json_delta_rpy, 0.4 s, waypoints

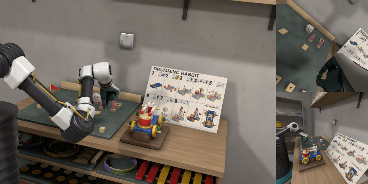R 469 -381 132, -1 0 -100, 100 0 -1, 2, tips 15 33 124, 16 57 126, 6 44 72, -10 40 64, -22 39 58. Base. Camera -859 -893 690, 92 25 -32, 29 -95 9

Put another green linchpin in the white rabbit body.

{"arm": {"position": {"x": 61.2, "y": -127.5, "z": 46.8}, "rotation": {"roll": 0.1, "pitch": 3.1, "yaw": -0.5}, "grip": 0.00, "thumb": {"thumb_x": 0.1, "thumb_y": 2.3, "thumb_z": -0.6}, "index": {"index_x": 0.1, "index_y": -2.1, "index_z": -0.6}, "middle": {"middle_x": -0.1, "middle_y": -0.2, "middle_z": 0.6}, "ring": {"ring_x": 0.0, "ring_y": 0.1, "ring_z": -0.1}, "little": {"little_x": 0.2, "little_y": 0.0, "little_z": -0.2}}, "base": {"forward": -0.1, "left": 0.0, "turn_left": 0.0}}
